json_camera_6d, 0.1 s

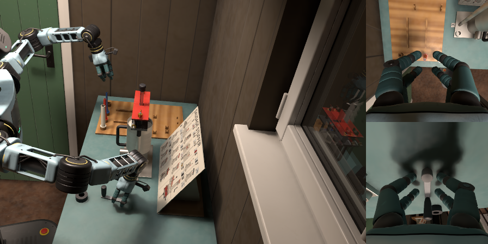R -256 307 1385, -38 73 57, -19 54 -82, 37, tips 19 -27 131, 19 26 131, -19 24 131, -19 -25 131. L -365 -222 1649, 22 79 58, 8 58 -81, 20, tips 19 18 131, 19 -18 131, -19 -18 131, -19 18 131. Base. Camera 1870, 13 -81 -57
{"right": {"position": [-0.256, 0.307, 1.385], "rotation": [0.908, 0.414, 0.065, -0.188, 0.540, -0.821], "gripper": 0.037, "thumb": [0.019, -0.027, 0.131], "index": [0.019, 0.026, 0.131], "middle": [-0.019, 0.024, 0.131], "ring": [-0.019, -0.025, 0.131]}, "left": {"position": [-0.365, -0.222, 1.649], "rotation": [0.973, -0.220, -0.065, 0.076, 0.579, -0.812], "gripper": 0.020, "thumb": [0.019, 0.018, 0.131], "index": [0.019, -0.018, 0.131], "middle": [-0.019, -0.018, 0.131], "ring": [-0.019, 0.018, 0.131]}, "base": [0.000, 0.000, 0.000]}

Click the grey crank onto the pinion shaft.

{"right": {"position": [-0.254, 0.310, 1.386], "rotation": [0.908, 0.412, 0.072, -0.178, 0.538, -0.824], "gripper": 0.037, "thumb": [0.019, -0.028, 0.131], "index": [0.019, 0.025, 0.131], "middle": [-0.019, 0.025, 0.131], "ring": [-0.019, -0.025, 0.131]}, "left": {"position": [-0.365, -0.222, 1.649], "rotation": [0.973, -0.220, -0.065, 0.076, 0.579, -0.812], "gripper": 0.021, "thumb": [0.018, 0.018, 0.131], "index": [0.019, -0.018, 0.131], "middle": [-0.019, -0.019, 0.130], "ring": [-0.019, 0.018, 0.131]}, "base": [0.000, 0.000, 0.000]}
